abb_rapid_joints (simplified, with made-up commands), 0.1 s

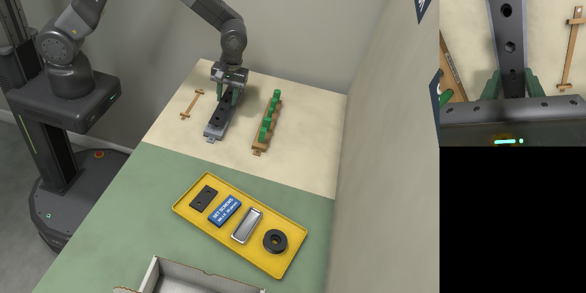R joints -18 45 81 0 55 107, 588 99 59, 0 0 -100, -100 -1 0, 40. Torso joints 460. Base. Camera 810 -792 773, -17 68 -72, 94 32 8
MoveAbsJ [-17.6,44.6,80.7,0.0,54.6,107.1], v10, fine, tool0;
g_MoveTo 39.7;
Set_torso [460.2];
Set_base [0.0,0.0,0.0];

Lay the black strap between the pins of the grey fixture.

MoveAbsJ [-17.9,44.6,81.0,-0.9,54.3,108.0], v40, fine, tool0;
g_MoveTo 29.5;
Set_base [0.0,-0.2,0.0];
